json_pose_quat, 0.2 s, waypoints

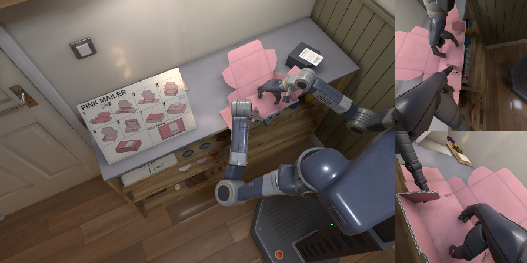R 542 -6 857, 1 0 -100, 84 54 1, 62, tips 15 7 124, 24 84 125, 7 84 125, -10 40 66, -21 39 59. L 434 188 899, -15 20 -97, -56 78 26, 96, tips 17 31 114, 24 -145 95, 5 -40 64, -9 -37 58, -21 -38 54. Base. Camera -21 584 1961, 44 -17 -88, -43 -90 -4
{"right": {"position": [0.542, -0.006, 0.857], "rotation": [0.003, 0.480, 0.877, 0.002], "gripper": 0.062, "thumb": [0.015, 0.007, 0.124], "index": [0.024, 0.084, 0.125], "middle": [0.007, 0.084, 0.125], "ring": [-0.010, 0.040, 0.066], "little": [-0.021, 0.039, 0.059]}, "left": {"position": [0.434, 0.188, 0.899], "rotation": [0.041, 0.305, -0.944, -0.122], "gripper": 0.096, "thumb": [0.017, 0.031, 0.114], "index": [0.024, -0.145, 0.095], "middle": [0.005, -0.040, 0.064], "ring": [-0.009, -0.037, 0.058], "little": [-0.021, -0.038, 0.054]}, "base": [0.000, 0.000, 0.000]}

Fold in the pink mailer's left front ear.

{"right": {"position": [0.540, -0.007, 0.844], "rotation": [0.001, 0.479, 0.878, -0.003], "gripper": 0.063, "thumb": [0.014, 0.008, 0.125], "index": [0.025, 0.087, 0.125], "middle": [0.006, 0.087, 0.126], "ring": [-0.010, 0.040, 0.067]}, "left": {"position": [0.429, 0.163, 0.891], "rotation": [0.041, 0.304, -0.944, -0.120], "thumb": [0.017, 0.032, 0.113], "index": [0.030, -0.148, 0.090], "ring": [-0.010, -0.037, 0.058], "little": [-0.020, -0.038, 0.055]}}
